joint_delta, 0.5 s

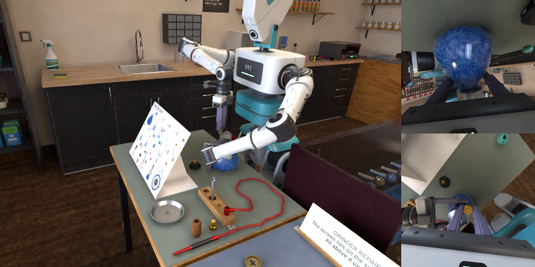R joints 106 7 -102 115 -80 75 160, 291 26 185, 0 0 -100, -81 -58 0, 29. L joints 67 37 -107 81 -28 79 -121, 272 67 98, -72 -64 -28, 66 -75 0, 86. Torso joints 380. Base. Camera 907 1040 687, -41 -81 -42, -90 43 3

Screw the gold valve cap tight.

R499501500495504500505514 L500498499497496498500540 B500500500
